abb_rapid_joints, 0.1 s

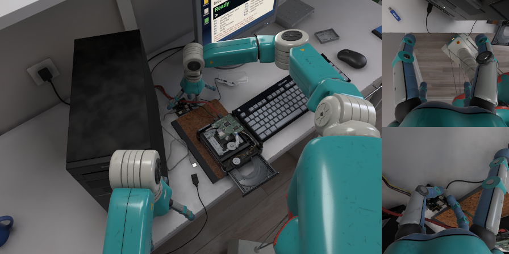R joints 23 73 -25 86 -104 78 62, 438 -545 20, 9 2 -100, -62 79 -4, 12, tips 0 -13 121, 94 0 110, 0 13 121, -92 0 112. L joints 104 19 -66 79 -80 99 -6, 416 -46 276, 0 0 -100, 0 -100 0, 126, tips 0 73 123, 73 0 123, 0 -73 123, -73 0 123. Torso joints 376. Camera 269 138 937, 14 -52 -84, -99 -16 -7
T_ROB_R: MoveAbsJ [23.0,73.2,-24.9,86.0,-104.4,78.4,61.6], vmax, fine, tool0;
T_ROB_R: g_MoveTo 12.5;
T_ROB_R: Set_thumb [0.0,-12.9,121.4];
T_ROB_R: Set_index [94.4,0.0,110.2];
T_ROB_R: Set_middle [0.0,12.9,121.1];
T_ROB_R: Set_ring [-92.5,0.0,111.8];
T_ROB_L: MoveAbsJ [104.4,18.9,-65.8,79.4,-80.0,98.8,-6.4], vmax, fine, tool0;
T_ROB_L: g_MoveTo 126.1;
T_ROB_L: Set_thumb [0.0,72.7,123.1];
T_ROB_L: Set_index [72.8,0.0,123.1];
T_ROB_L: Set_middle [0.0,-72.8,123.1];
T_ROB_L: Set_ring [-72.8,0.0,123.1];
Set_torso [375.7];

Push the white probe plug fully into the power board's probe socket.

T_ROB_R: MoveAbsJ [25.4,72.7,-27.0,84.7,-104.8,80.6,55.8], vmax, fine, tool0;
T_ROB_R: g_MoveTo 19.1;
T_ROB_R: Set_thumb [0.0,-16.4,123.0];
T_ROB_R: Set_index [96.0,0.0,108.8];
T_ROB_R: Set_middle [0.0,16.5,123.0];
T_ROB_R: Set_ring [-95.2,0.0,109.0];
